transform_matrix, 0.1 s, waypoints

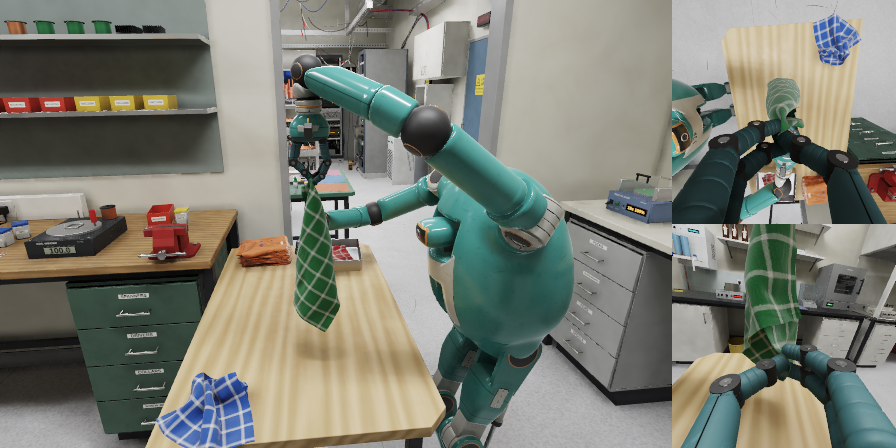R 503 -19 240, 18 98 -10, 97 -16 18, 0, tips 0 -3 142, 12 6 145, -12 6 144. L 495 81 483, 0 0 -100, 99 -13 0, 0, tips 0 2 141, 12 -9 145, -12 0 142. Base. Camera 535 974 668, -10 -94 -32, -99 11 -2
right matrix: -0.156 0.972 0.176 0.503 0.132 -0.156 0.979 -0.019 0.979 0.176 -0.104 0.240; gripper: 0.000; thumb: 0.000 -0.003 0.142; index: 0.012 0.006 0.145; middle: -0.012 0.006 0.144
left matrix: 0.133 0.991 -0.001 0.495 0.991 -0.133 0.001 0.081 0.001 -0.001 -1.000 0.483; gripper: 0.000; thumb: 0.000 0.002 0.141; index: 0.012 -0.009 0.145; middle: -0.012 0.000 0.142
base: 0.000 0.000 0.000

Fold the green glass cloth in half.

right matrix: -0.135 0.975 0.174 0.501 0.273 -0.133 0.953 -0.036 0.953 0.176 -0.248 0.247; thumb: 0.000 0.018 0.128; index: 0.012 -0.014 0.134; middle: -0.012 -0.013 0.134
left matrix: 0.405 0.914 0.001 0.493 0.914 -0.405 0.001 0.090 0.001 0.001 -1.000 0.473; thumb: 0.000 -0.017 0.128; index: 0.012 0.014 0.133; middle: -0.012 0.013 0.135
